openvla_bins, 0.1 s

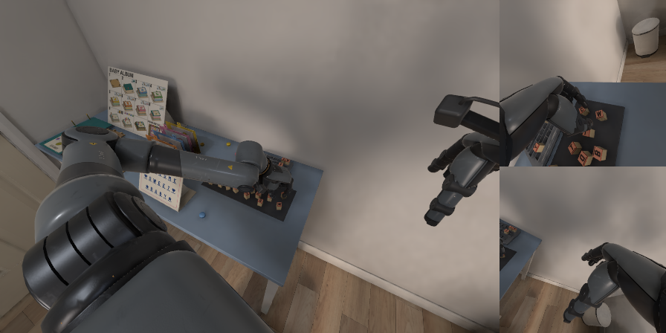R 294 37 297, 0 70 72, 65 -54 53, 96, tips 17 -13 122, 29 106 123, 6 107 125, -18 107 121. L 102 96 680, 0 70 71, -95 23 -23, 11, tips 17 -27 124, 25 -65 125, 6 -44 75, -13 -40 67. Camera 621, 0 -70 -72

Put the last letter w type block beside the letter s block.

128 128 128 128 128 128 255 128 128 128 128 128 128 128 128 128 128 128 128 128 131 128 128 128 128 30 128 128 128 128 128 128 128 128 128 128 128 128
